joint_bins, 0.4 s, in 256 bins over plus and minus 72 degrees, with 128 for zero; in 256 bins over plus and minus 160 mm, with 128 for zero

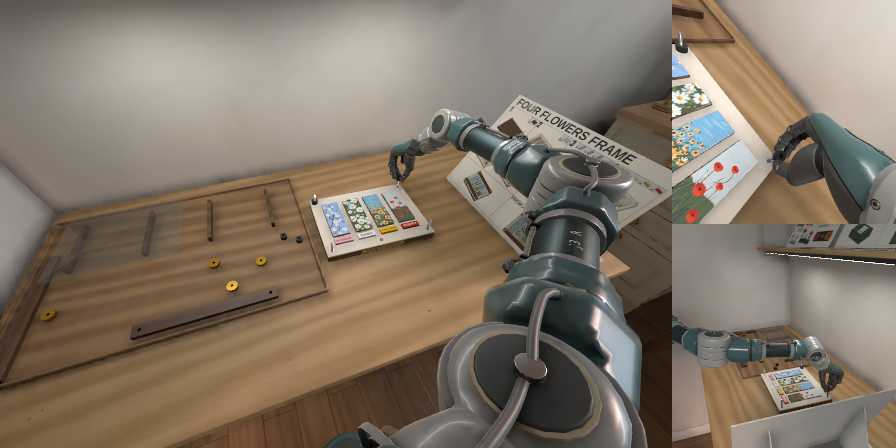R joints 69 80 -77 58 107 -48 -28, 528 -625 68, 0 0 -100, 100 -2 0, 9, tips 15 34 124, 24 58 125, 6 57 125, -10 43 56, -22 42 51. Torso joints 637. Base. Head -38 46. Camera 116 -56 559, 55 -42 -72, -61 -79 0

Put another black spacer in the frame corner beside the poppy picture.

127 127 125 127 132 132 126 0 128 128 128 128 128 128 128 128 128 128 128 128 128 128 128 128 128 128 128 128 128
